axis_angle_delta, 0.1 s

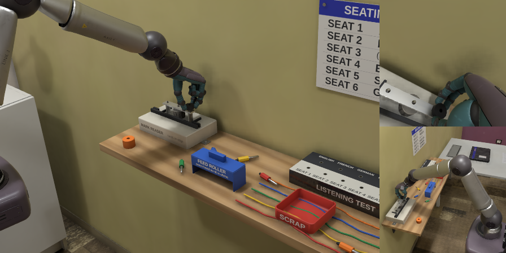R 666 -21 99, -1 -1 -100, 100 -1 -1, 18, tips 16 30 124, 24 63 126, 6 62 125, -10 41 57, -21 40 52. Base. Camera -115 -1101 701, 52 72 -45, 79 -61 -8

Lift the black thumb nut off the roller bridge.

position: 0.0 0.1 0.0; rotation: 0.01 -0.01 1.00 29.5; gripper: 0.3; thumb: -0.1 1.6 -0.5; index: -0.1 -0.8 -0.2; middle: 0.0 -0.5 -0.2; ring: -0.1 0.1 -0.1; little: 0.0 0.1 -0.1
base: 0.0 0.0 0.0
